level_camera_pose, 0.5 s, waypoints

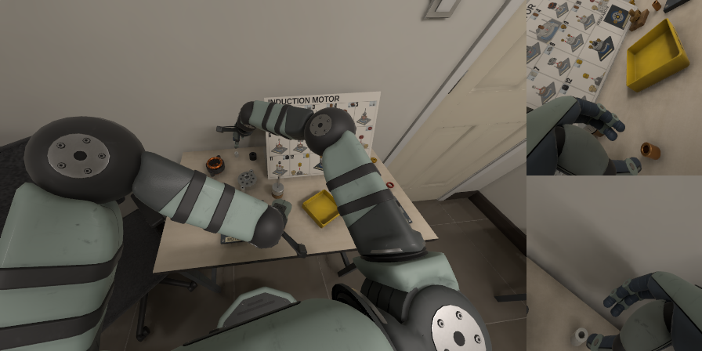R -113 480 568, -26 97 -2, -10 -1 99, 32, tips 13 17 104, 20 62 105, 5 61 105, -8 34 56. L 58 508 236, 2 100 8, -40 8 -91, 31, tips 13 -18 104, 20 -62 105, 5 -62 105, -9 -34 55. Base. Head -16 51. Camera 562, 0 78 63, 100 0 0
R472620392474597498490499599032t500500500i500500500m500500500r500500500 L514627309502600508460508409031t500500500i500500500m500500500r500500500 B500500500 E500500

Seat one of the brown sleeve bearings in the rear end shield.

R472620392475597498490499599032r499500500 L516635308502600508460508409032t500501500r500500499
